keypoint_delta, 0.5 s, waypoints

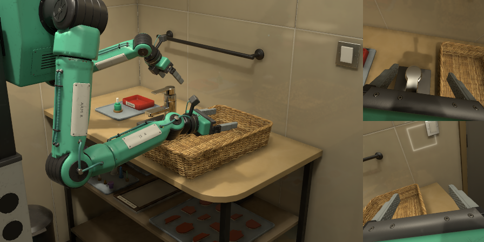R 142 566 1462, 84 7 54, 53 9 -84, 110. L -42 531 1837, 51 75 43, 65 0 -76, 110. Base. Camera 771, 0 37 93, 100 0 0

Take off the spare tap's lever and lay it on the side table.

R500510500500500500500500500 L500510500 B500500500
